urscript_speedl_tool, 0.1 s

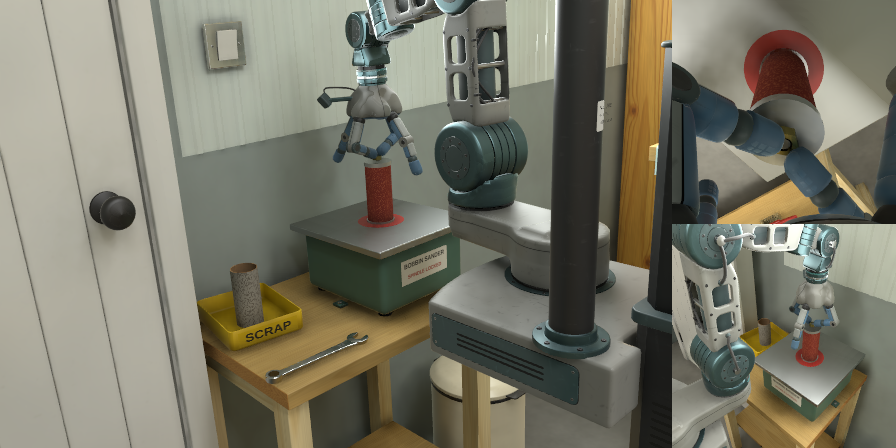R 61 295 1310, 0 100 0, 68 0 73, 8, tips 0 -13 127, 108 0 151, 0 14 127, -97 0 156. Camera 566, -2 30 95, 100 8 0

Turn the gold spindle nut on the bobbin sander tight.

speedl(in_tool([0.000, 0.000, 0.000, 0.01, 0.00, 2.01]), a=5)
rq_move(255)
set_thumb([0.000, 0.000, 0.000])
set_index([0.000, 0.000, 0.000])
set_middle([0.000, 0.000, 0.000])
set_ring([0.000, 0.000, 0.000])
